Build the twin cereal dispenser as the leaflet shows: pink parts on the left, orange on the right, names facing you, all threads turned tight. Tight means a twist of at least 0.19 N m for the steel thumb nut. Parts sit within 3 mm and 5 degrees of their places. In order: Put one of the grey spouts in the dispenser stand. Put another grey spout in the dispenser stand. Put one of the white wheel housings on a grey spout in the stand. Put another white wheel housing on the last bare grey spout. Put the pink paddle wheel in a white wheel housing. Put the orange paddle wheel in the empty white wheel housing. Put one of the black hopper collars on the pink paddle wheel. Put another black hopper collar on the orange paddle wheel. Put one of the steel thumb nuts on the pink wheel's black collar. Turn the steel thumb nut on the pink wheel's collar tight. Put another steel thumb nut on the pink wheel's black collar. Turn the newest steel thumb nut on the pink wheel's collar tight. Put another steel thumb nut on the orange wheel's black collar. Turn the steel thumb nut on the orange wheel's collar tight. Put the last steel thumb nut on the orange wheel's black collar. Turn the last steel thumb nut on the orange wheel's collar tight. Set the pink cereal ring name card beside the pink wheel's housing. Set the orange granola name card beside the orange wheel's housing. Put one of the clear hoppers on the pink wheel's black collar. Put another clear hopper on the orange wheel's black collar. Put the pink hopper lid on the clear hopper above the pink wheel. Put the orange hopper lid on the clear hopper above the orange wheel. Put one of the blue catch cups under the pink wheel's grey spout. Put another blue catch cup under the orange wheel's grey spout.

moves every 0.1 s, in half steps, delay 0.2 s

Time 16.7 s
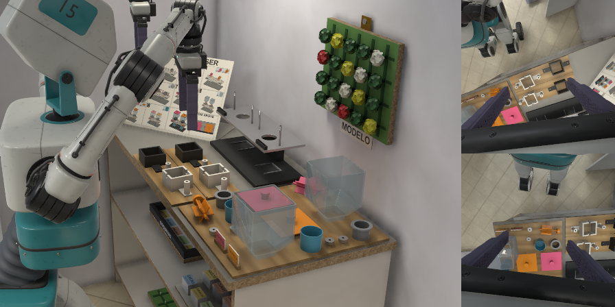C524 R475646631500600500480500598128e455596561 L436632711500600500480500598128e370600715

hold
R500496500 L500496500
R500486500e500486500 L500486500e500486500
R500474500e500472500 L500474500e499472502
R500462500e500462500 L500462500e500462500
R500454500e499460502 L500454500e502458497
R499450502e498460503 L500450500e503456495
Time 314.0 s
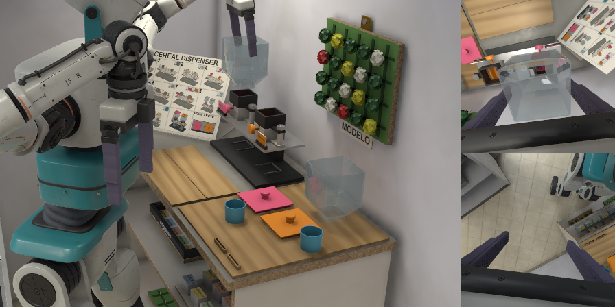C524 R456635515500600500527500596128e396600483 L513637766516599506463500593120e439608749

Le494496499
hold
hold
L499508497500498500500
L499518497500496500500
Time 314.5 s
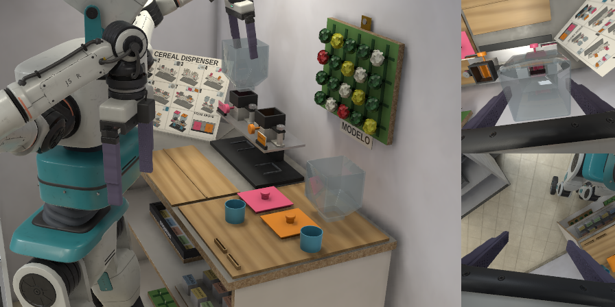C524 R456635515500600500527500596128e396600483 L513640770516598507461500592120e436604749

L499512497
hold
hold
L497506501
L499514502502502501500
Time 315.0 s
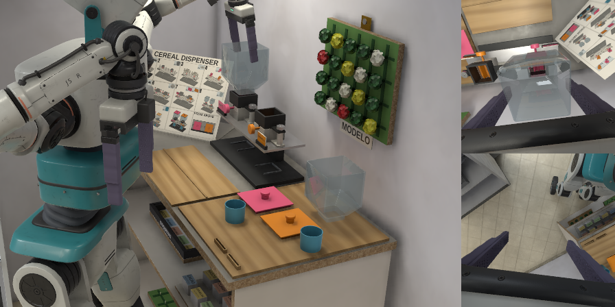C524 R456635515500600500527500596128e396600483 L513642769516598507459500591120e435605749

L499520502
L498520499
L498512499
hold
hold
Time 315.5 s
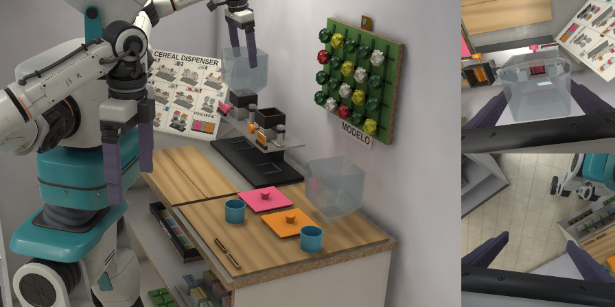C524 R456635515500600500527500596128e396600483 L513647770516598507460499592120e433605749

L501498498
L504498498
hold
hold
hold
L500500500500500500510
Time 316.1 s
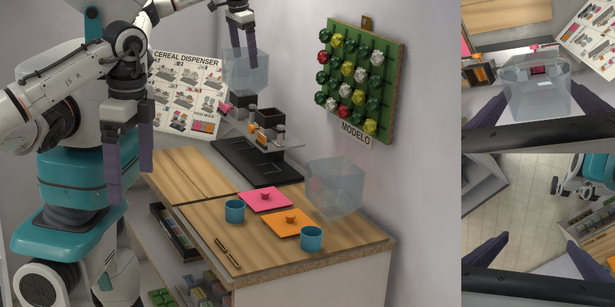C524 R456635515500600500527500596128e396600483 L514647769516598507460500592120e433605749

hold
hold
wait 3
L500480500
L500460500e511488497
L497452501e509474494
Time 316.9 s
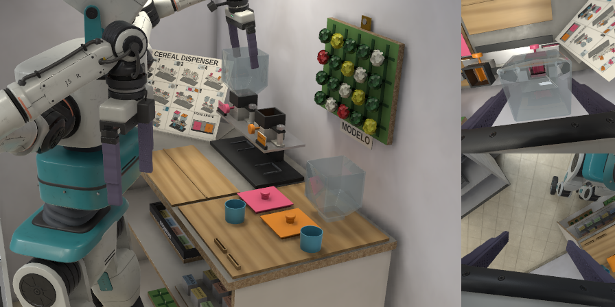C524 R456635515500600500527500596128e396600483 L514647769516598507460499592128e434605749

L497450498e503464490
L487452478499500502500e492454486
L477456456498500503500e475444480
L466466433498500503500e459440475
L456482415497500505500e455456478
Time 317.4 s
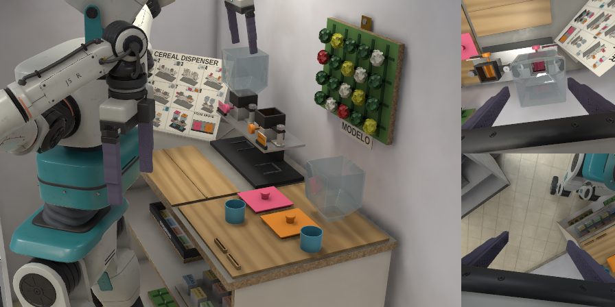C524 R456635515500600500527500596128e396600483 L511634766515599507460499592128e435597747

L451506407496500507500e454484486
L452526410495500509500e457500493
L454540414493500508500e461504495
L456548418493500508500
L456552418495500509500
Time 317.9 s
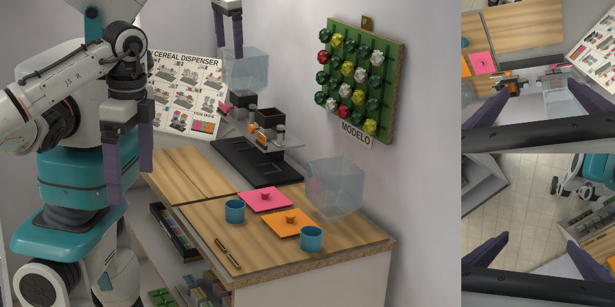C524 R456635515500600500527500596128e396600483 L499634743509599505460499592128e422588742

L456550415496500507500
L456546418494500506500e480518502
L458542423494500506500e491518504
L467532435494500506500
L477522453
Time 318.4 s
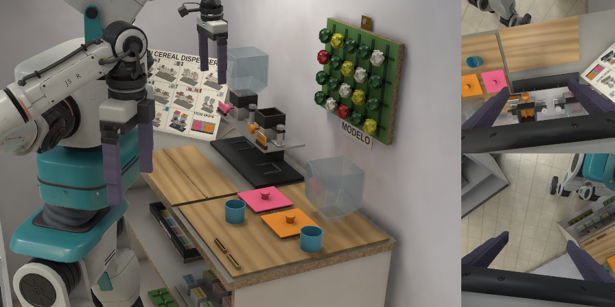C524 R456635515500600500527500596128e396600483 L487647720503600502460499591128e414590741

L487512476
hold
L500500500499500502500
hold
hold
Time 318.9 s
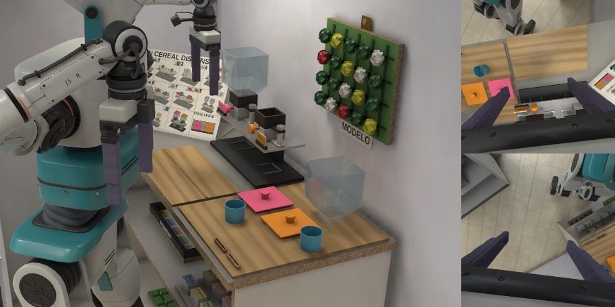C524 R456635515500600500527500596128e396600483 L482651712501600500459500591128e413591741

hold
L501500498
L503500495498500499500
L505500491495496497500e501514505
L504498489493494496500e501522510
L508498484491494495500e503524511
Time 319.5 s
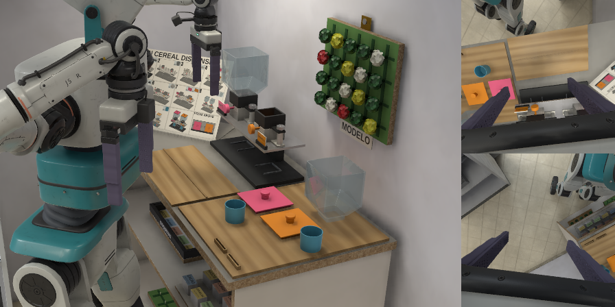C524 R456635515500600500527500596128e396600483 L483651711501600499459501591128e414591741

L509498477490492494500e503526511
L511496474490488494500e506530513
L511492470487488494500e510534515
L513490466484488492500e512540514
L515486464484486492500e514542515
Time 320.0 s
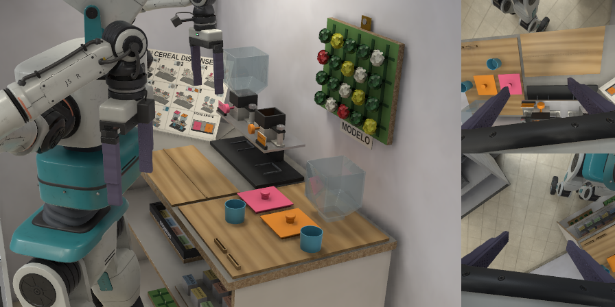C524 R456635515500600500527500596128e396600483 L485650705507599490451512587128e414598744

L513484459481486493500e521544515
L514480454481486493500e526546516
L513476452481486493500e528546515
L513472452479486492500e535548512
L512466449478486494500e540542510
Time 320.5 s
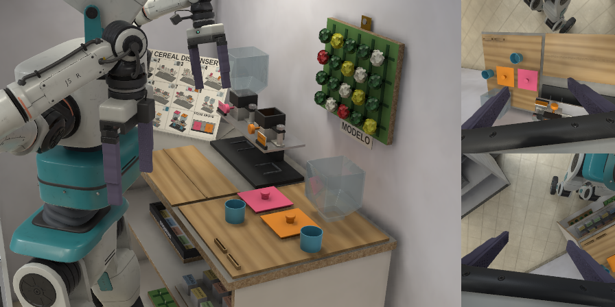C524 R456635515500600500527500596128e396600483 L489645694516595475442530576128e420610748

L506464448479488497500e547534507
L503460448480488495500e551532505
Re500500500 L500456449481488496500e555528503
L495454450481490496500e558520497
Re500500500 L491454450483490497500e558512497
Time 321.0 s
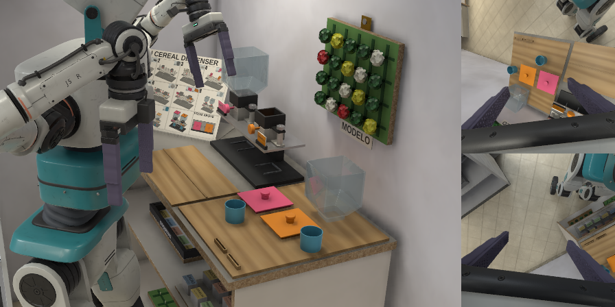C524 R456635515500600500527500596128e396600483 L491635680526588460435547560128e432621751

L485454451485490498500e558502493
L482452456485488498500e552490492
L477454460488488497500e551484493
L475456464490488497500e550474491
L471460466490486497500
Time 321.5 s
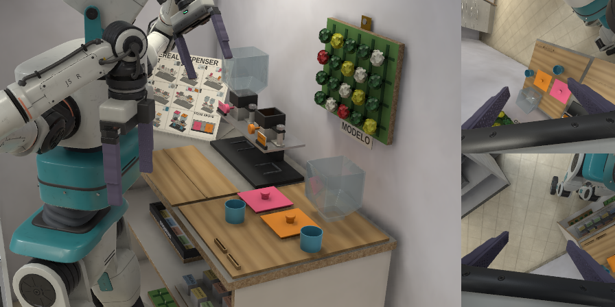C524 R456635515500600500527500596128e396600483 L487622667533580451431556545128e448623750

L470464468493488496500e540462484
L481472463503496499500e542442481
L502492454513512506500e541434475
L524512452522524511500e540432468
L539530456525528513500e536446471
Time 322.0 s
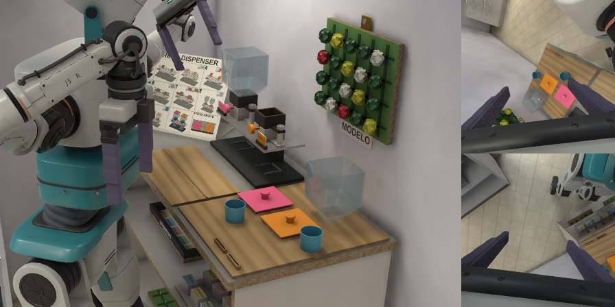C524 R456635515500600500527500596128e396600483 L480613657539578452429559538128e461612746

L542540462523528512500e535456470
L542546469522528511500e532464470
L542552474523526509500e530466469
L542554481521522508500e526466469
L541556487521520508500e523468470
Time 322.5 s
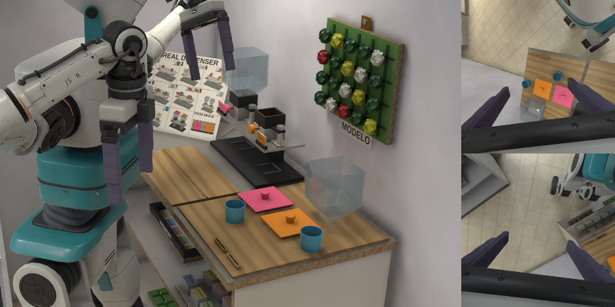C524 R456635515500600500527500596128e396600483 L491623646518592465437538568128e471597737

L537556492519518507500e523472470
L536556498519516504500e519476472
L533554504519516504500e516478474
L530550509516514505500e513480475
L526544511514510504500e513484478
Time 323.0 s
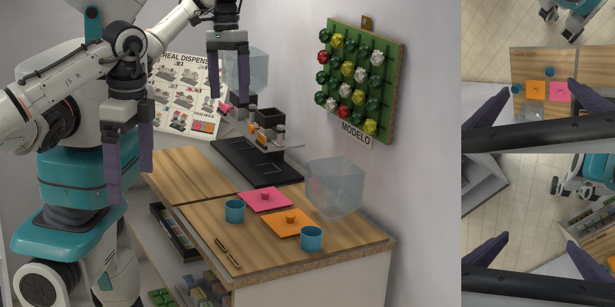C524 R456635515500600500527500596128e396600483 L501638643506598482448518584128e478588728

L522540513515510502500e512486479
L520536514513508501500e509486482
L518528513511506502500e507488485
L514522511508506502500e504490489
L511518509506504501500e503494490
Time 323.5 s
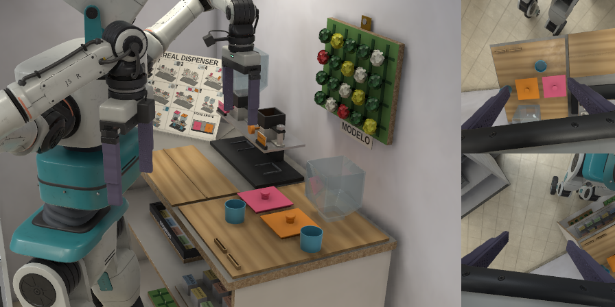C524 R456635515500600500527500596128e396600483 L508650647501600496457504590128e482583721

L508512507504502500500e501496494
hold
hold
L525492501501502498500
L553486504500502496500
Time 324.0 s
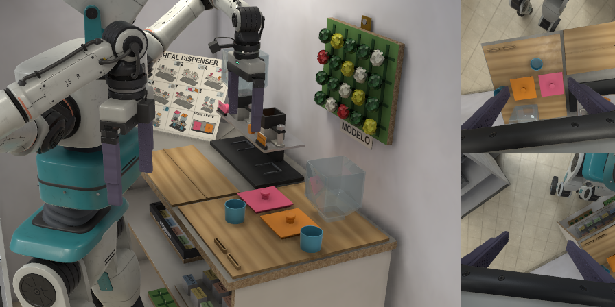C524 R456635515500600500527500596128e396600483 L510653649500600500459500591128e483582718

L580490506501502494500
L596498507505502491500e523496470
L602516505505502491500
L601534507503502490500e539528474
L595550509502502492500e541538478
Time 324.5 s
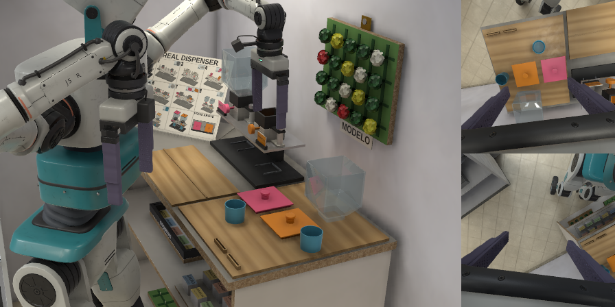C524 R456635515500600500527500596128e396600483 L529652650504600502461500592128e487582714

L589560507502502492500
L588562504502502489500
L588562504502502489500
L590558505502502492500
L586552505502502492500e530528458
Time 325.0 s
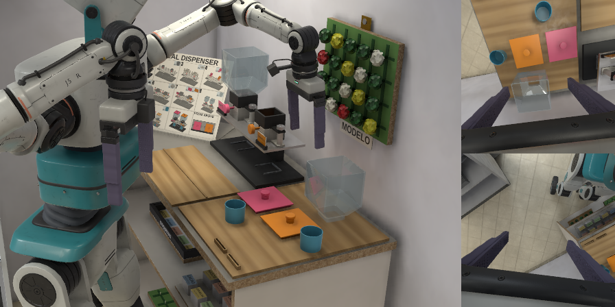C524 R456635515500600500527500596128e396600483 L555667651511599504463500593128e498590706

L571540503502502492500
L552528503501502494500
L528514500
L507504500500500496500
hold
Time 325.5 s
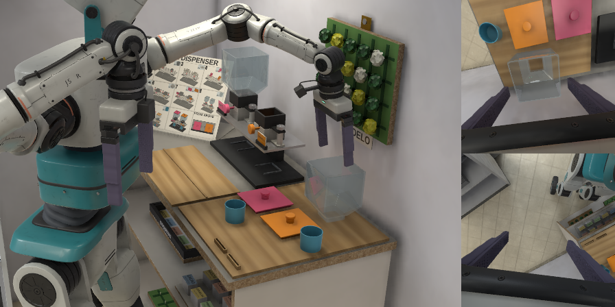C524 R456635515500600500527500596128e396600483 L574678653515599506464500593128e505598695

L500500500
L503504499
L503518499499500502500
L502530497
L502538497500498500500
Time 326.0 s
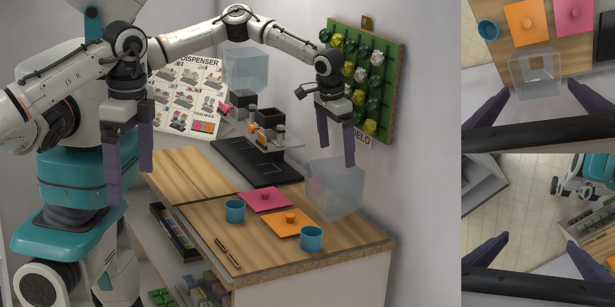C524 R456635515500600500527500596128e396600483 L574679652517598506464500593128e505599695

L501538498e506526501
L500538500e507530504
L500538500e503520502
L500536500
L500532500
